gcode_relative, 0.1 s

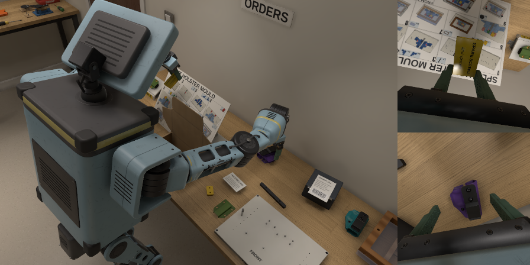R 639 -316 918, 1 -1 -100, 40 91 0, 106. L 533 169 1145, 46 -7 -88, 14 99 0, 44. Base. Camera -299 -674 1881, 56 47 -68, 66 -75 3

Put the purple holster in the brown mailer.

T1 G91 G1 X0.2 Y0.6 Z-10.7
T2 G91 G1 X0.0 Y0.0 Z0.0 A0.0 B0.0 C0.0 S40.0
